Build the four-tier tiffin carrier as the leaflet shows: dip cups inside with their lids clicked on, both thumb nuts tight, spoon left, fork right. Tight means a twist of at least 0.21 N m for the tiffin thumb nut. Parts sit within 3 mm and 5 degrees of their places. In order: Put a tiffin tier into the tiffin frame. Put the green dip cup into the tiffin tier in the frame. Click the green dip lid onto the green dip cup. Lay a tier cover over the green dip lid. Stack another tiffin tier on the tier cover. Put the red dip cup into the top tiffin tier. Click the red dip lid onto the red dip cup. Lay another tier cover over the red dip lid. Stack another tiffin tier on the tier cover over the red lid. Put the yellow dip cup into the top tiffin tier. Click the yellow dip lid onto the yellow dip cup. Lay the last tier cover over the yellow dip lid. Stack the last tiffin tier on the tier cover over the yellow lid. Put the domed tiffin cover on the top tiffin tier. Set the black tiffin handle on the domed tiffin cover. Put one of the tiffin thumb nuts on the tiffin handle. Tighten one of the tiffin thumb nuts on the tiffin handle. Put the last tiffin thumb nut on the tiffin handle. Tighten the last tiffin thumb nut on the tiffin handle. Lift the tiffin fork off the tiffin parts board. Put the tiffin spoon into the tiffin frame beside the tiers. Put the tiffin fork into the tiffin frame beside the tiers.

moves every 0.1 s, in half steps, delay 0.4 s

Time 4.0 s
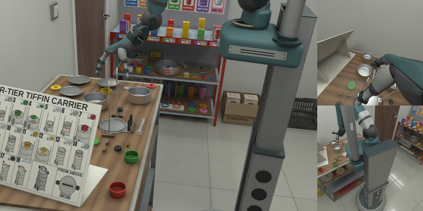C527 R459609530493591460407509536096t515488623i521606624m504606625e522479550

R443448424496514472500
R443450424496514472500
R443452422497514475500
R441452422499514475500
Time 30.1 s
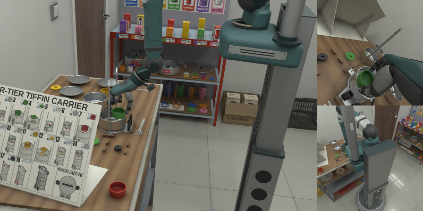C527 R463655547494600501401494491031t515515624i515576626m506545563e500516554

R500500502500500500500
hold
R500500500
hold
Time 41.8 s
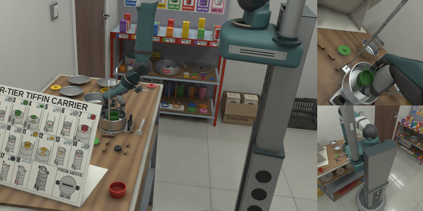C527 R458665551501600498400501499030t515516624i515577626m506545563e498525557

hold
hold
hold
hold
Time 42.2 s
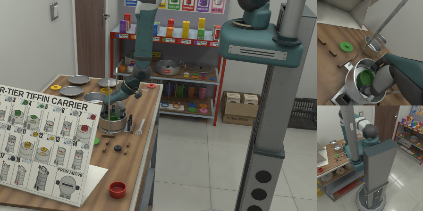C527 R459668551501600498400501499030t515516624i515577625m506545563e498528557

hold
Rt500504500i500496500
Rt500499500i500499500
Rt500498500i500502500
Rt500496500i500504500
Rt500494500i500506500m500499503
Rt500496500i500505500m500499506
hold
Rm500500506
R500494500m500500506
R500484500
R500470500
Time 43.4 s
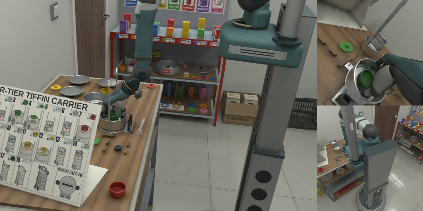C527 R459669551501600498400501499038t515510625i515583626m506544566e498528557

R500456500
R500452500
R500456500
R500468500
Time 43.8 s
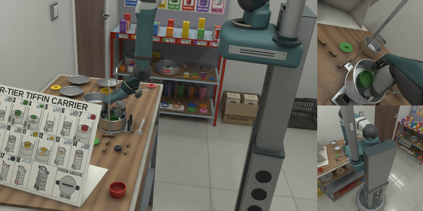C527 R459666551501600498400501499039t515509624i515584626m506544574e498525556

hold
R500496502
hold
R500500500
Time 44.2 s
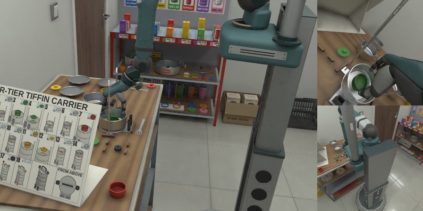C527 R459658551501600498400501499039t515509624i515584626m506544574e500518557

Ri500501500
Rt500495501i500506501
Rt500487500i500514500
Rt500482499i500518498
Rt500483498i500515497
hold
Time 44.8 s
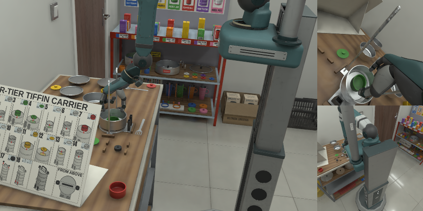C527 R459656551501600498400501499041t515509625i515586626m506544574e500516557

hold
hold
hold
hold
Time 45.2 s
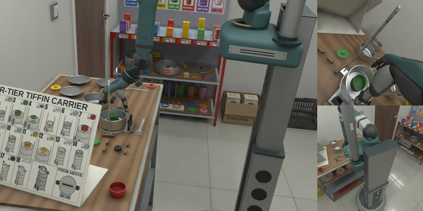C527 R459656551501600498400501499069t515490624i515604624m506544574e500516557

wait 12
R502470498
R505440495
R510414490500498502500
R514402484500496502500
R517396479500494500500
R522396476500494500500
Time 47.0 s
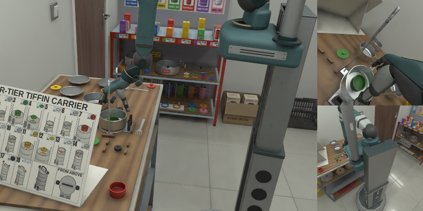C527 R459654551501600498400501499072t515488623i515606623m506544574e501514557

R524398474500494500500
R527398471498494500500
R529400469498494498500
R531402468498492498500
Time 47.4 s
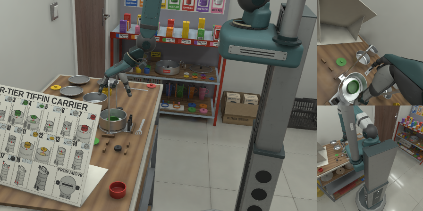C527 R461635548500600498400500496072t515488623i515606623m506544574e509496555

R532404466500492498500
R535404462500490498500
R537406459500488498500
R536408457500488498500
